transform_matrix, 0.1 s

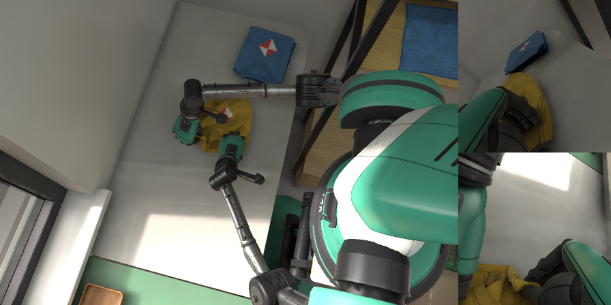R 456 -222 67, -12 -31 -94, 31 89 -33, 0, tips 18 41 125, 22 55 127, 4 47 125, -13 47 122, -28 49 109. L 319 -223 21, 0 -25 -97, -3 97 -25, 32, tips 15 -23 124, 21 -69 126, 4 -70 125, -12 -71 122, -27 -74 110. Base. Camera 247 194 1199, 8 -32 -94, -97 -24 0
right matrix: -0.943 0.311 -0.118 0.456 0.333 0.890 -0.311 -0.222 0.008 -0.333 -0.943 0.067; gripper: 0.000; thumb: 0.018 0.041 0.125; index: 0.022 0.055 0.127; middle: 0.004 0.047 0.125; ring: -0.013 0.047 0.122; little: -0.028 0.049 0.109
left matrix: -1.000 -0.031 0.000 0.319 -0.030 0.967 -0.253 -0.223 0.008 -0.253 -0.968 0.021; gripper: 0.032; thumb: 0.015 -0.023 0.124; index: 0.021 -0.069 0.126; middle: 0.004 -0.070 0.125; ring: -0.012 -0.071 0.122; little: -0.027 -0.074 0.110
base: 0.000 0.000 0.000

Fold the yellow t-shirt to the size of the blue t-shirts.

right thumb: 0.022 0.087 0.095; index: 0.018 0.024 0.111; middle: 0.005 0.035 0.117; ring: -0.013 0.047 0.121; little: -0.028 0.050 0.109
left matrix: -1.000 -0.030 0.001 0.319 -0.029 0.966 -0.255 -0.227 0.007 -0.255 -0.967 0.021; gripper: 0.023; thumb: 0.015 -0.027 0.124; index: 0.021 -0.062 0.126; middle: 0.004 -0.065 0.125; ring: -0.012 -0.066 0.122; little: -0.027 -0.070 0.110
